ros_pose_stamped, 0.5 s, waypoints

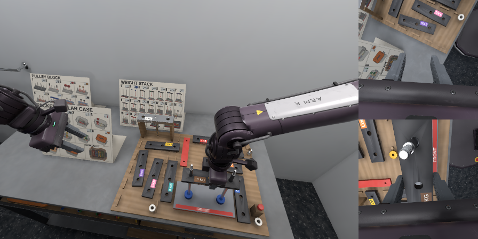R 376 -141 229, 6 -1 -100, -97 22 -6, 50. L 469 294 357, 21 -32 -92, -97 -15 -17, 45. Base. Camera 138 -5 761, 71 -5 -70, -7 -100 0
right_pose: {position: {x: 0.3764, y: -0.1414, z: 0.2292}, orientation: {x: -0.626, y: 0.780, z: -0.022, w: 0.018}}
right_gripper: {position: 0.0499}
left_pose: {position: {x: 0.4688, y: 0.2936, z: 0.3573}, orientation: {x: 0.734, y: -0.651, z: 0.189, w: 0.051}}
left_gripper: {position: 0.0445}
base: {forward: 0.0000, left: 0.0000, turn_left: 0.000}

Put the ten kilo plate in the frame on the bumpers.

right_pose: {position: {x: 0.3755, y: -0.1411, z: 0.1287}, orientation: {x: -0.625, y: 0.779, z: -0.035, w: 0.027}}
right_gripper: {position: 0.0399}
left_pose: {position: {x: 0.4688, y: 0.2939, z: 0.3573}, orientation: {x: 0.734, y: -0.651, z: 0.189, w: 0.051}}
base: {forward: 0.0001, left: 0.0000, turn_left: 0.000}
